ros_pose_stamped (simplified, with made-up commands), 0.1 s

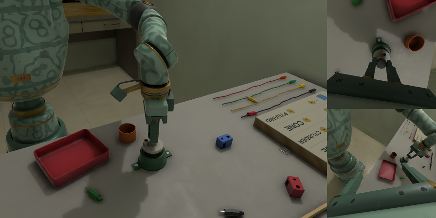R 435 -84 294, -19 72 -66, 72 56 40, 110. L 600 255 95, -1 1 -100, -92 39 1, 27. Base. Camera 1016 7 484, -70 46 -54, 52 85 5
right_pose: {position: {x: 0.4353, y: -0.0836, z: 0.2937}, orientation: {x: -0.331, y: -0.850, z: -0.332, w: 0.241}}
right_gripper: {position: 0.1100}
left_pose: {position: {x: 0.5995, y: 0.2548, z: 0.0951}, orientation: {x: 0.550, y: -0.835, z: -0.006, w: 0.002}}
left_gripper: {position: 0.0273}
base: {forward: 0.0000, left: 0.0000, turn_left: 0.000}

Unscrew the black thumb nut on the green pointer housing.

right_pose: {position: {x: 0.4353, y: -0.0837, z: 0.2938}, orientation: {x: -0.331, y: -0.850, z: -0.332, w: 0.241}}
left_pose: {position: {x: 0.5998, y: 0.2549, z: 0.0954}, orientation: {x: 0.730, y: -0.683, z: -0.006, w: 0.000}}
left_gripper: {position: 0.0001}
base: {forward: -0.0001, left: -0.0001, turn_left: 0.000}
